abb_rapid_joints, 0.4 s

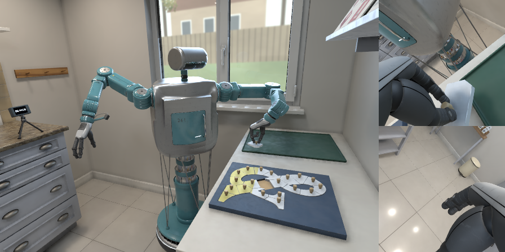R joints 69 147 -90 137 -106 29 -147, 198 -540 122, -5 0 -100, 88 -47 -5, 96, tips 15 -12 123, 21 106 124, 4 106 125. L joints 63 88 -64 119 120 -84 -97, 293 343 83, -1 0 -100, 56 83 0, 1, tips 15 -36 125, 16 -60 126, 7 -44 65. Torso joints 260. Base. Camera 1316 -299 527, -93 24 -28, 26 96 -4
T_ROB_R: MoveAbsJ [69.2,146.8,-89.7,137.2,-106.2,29.1,-146.9], vmax, fine, tool0;
T_ROB_R: g_MoveTo 96.0;
T_ROB_R: Set_thumb [15.0,-12.0,123.1];
T_ROB_R: Set_index [21.2,105.6,124.2];
T_ROB_R: Set_middle [4.1,106.3,125.3];
T_ROB_L: MoveAbsJ [62.6,87.8,-64.2,119.4,120.5,-84.5,-96.9], vmax, fine, tool0;
T_ROB_L: g_MoveTo 1.1;
T_ROB_L: Set_thumb [14.9,-35.6,124.7];
T_ROB_L: Set_index [15.5,-59.6,125.8];
T_ROB_L: Set_middle [6.7,-43.7,65.2];
Set_torso [259.5];
Set_base [0.0,0.0,0.0];

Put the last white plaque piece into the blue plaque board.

T_ROB_L: MoveAbsJ [62.2,86.8,-63.2,118.0,120.3,-74.6,-83.2], vmax, fine, tool0;
T_ROB_L: g_MoveTo 0.0;
T_ROB_L: Set_thumb [16.1,-43.9,122.8];
T_ROB_L: Set_index [16.6,-51.7,123.5];
T_ROB_L: Set_middle [6.7,-43.6,65.0];
Set_base [0.0,0.2,0.0];
